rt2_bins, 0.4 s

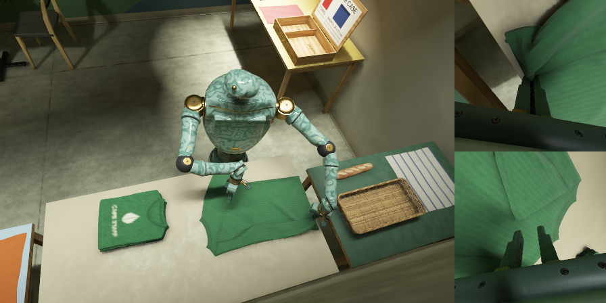R 462 -47 901, 54 -20 -82, 75 -34 57, 24. L 542 462 830, 0 0 -100, -48 -88 0, 3. Base. Camera 972 -185 2293, -51 9 -86, 4 100 8

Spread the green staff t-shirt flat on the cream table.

0 128 128 128 128 128 128 200 125 128 127 128 128 128 249 128 128 128
